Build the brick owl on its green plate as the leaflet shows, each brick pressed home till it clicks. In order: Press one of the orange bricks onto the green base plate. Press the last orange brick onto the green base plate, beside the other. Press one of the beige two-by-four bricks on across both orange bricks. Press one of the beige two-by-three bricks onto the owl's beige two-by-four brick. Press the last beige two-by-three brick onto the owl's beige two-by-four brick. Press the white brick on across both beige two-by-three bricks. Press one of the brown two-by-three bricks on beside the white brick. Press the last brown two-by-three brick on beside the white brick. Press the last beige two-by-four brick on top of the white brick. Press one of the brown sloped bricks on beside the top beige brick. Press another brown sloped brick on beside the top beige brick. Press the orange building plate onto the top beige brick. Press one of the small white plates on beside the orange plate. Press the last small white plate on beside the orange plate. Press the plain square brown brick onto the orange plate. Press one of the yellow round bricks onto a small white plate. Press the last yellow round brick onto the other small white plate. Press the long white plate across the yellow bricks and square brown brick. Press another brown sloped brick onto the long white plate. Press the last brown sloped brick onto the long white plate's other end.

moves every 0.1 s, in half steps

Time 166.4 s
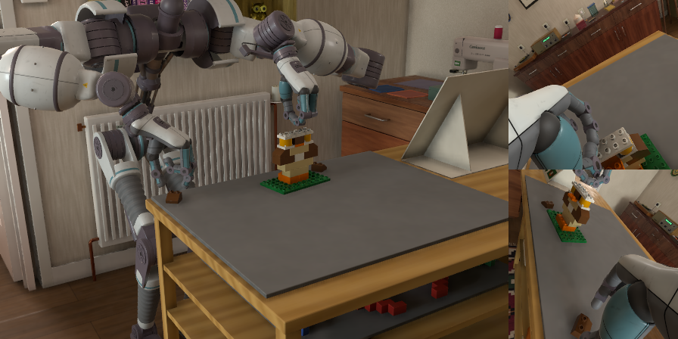C519 R447623594500600500598500478023t522528653i522588655m509554593e309545600 L525595624500600500436500577000t524451632i531436634m509445582e582579724

L552488577500484500500t499522501i495477501m499499509e529464589
L565518593500480500500i497478502m499500507e524494616
L563548592502478501500i497488501m500501505e512510617
L546586569502476501500i498495500e502528592
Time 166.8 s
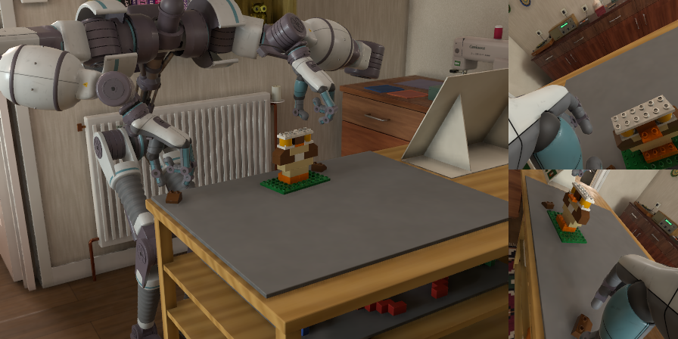C519 R447623594500600500598500478023t521528653i522588655m509554593e309545600 L538601642500600500425500566023t523472633i526411635m508446592e587576746

L528610541502476501500e493540557
L511612518501480498500t501500500e489548528
L503596505501486498500i500501500e488542511
L499570502
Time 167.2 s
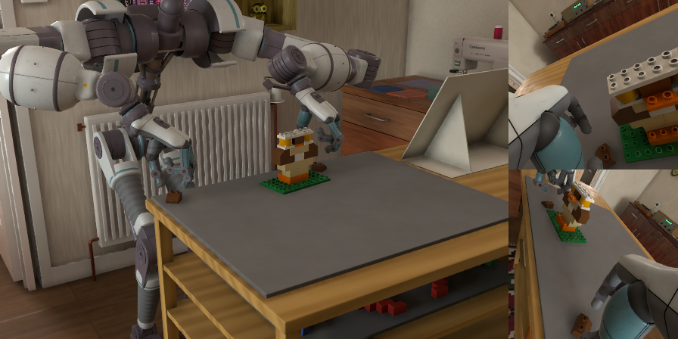C519 R447623594500600500598500478023t521528653i522588655m509554593e309545600 L540623646500600500417500556023t524472633i526411635m509446593e585584754

L500544500500498500500
L500520500i499500500
hold
hold
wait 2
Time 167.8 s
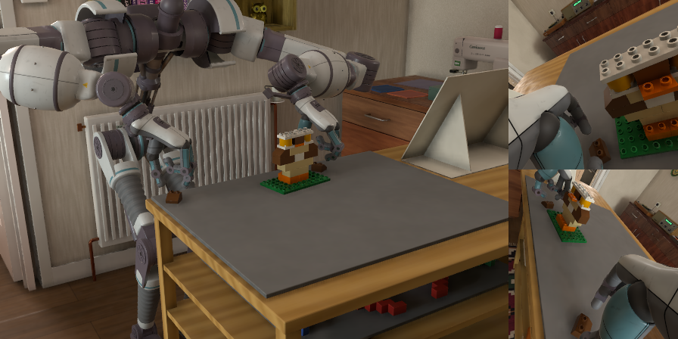C519 R447623594500600500598500478023t521528653i522588655m509554593e309545600 L540626646500600500417500556023t524472633i525412635m509446593e584587755

L500504500
L500508500500498500500
L503514500
L503518500
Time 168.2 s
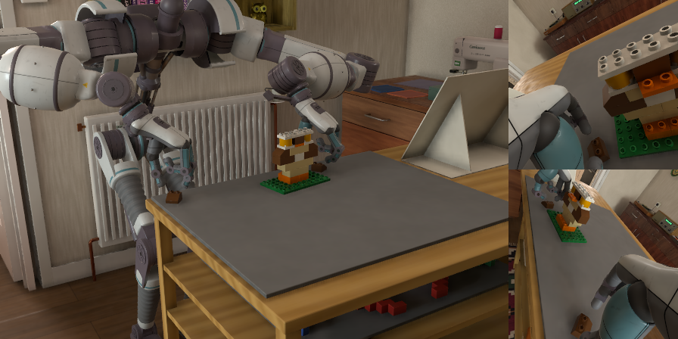C519 R447623594500600500598500478023t522528653i522588655m509554593e309545600 L540628646500600500417500555023t524472633i525412635m509446593e584588755

L502524501
L500524500
L500520500
L500516500
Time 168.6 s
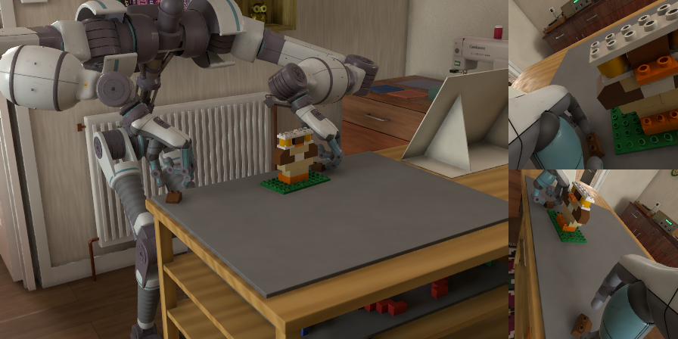C519 R447623594500600500598500478023t521528653i522588655m509554593e309545600 L540633646500600500417500555023t524472633i525412635m509446593e583590756

hold
hold
hold
L499502502t500497500i500503500
Lt500493500i501507500
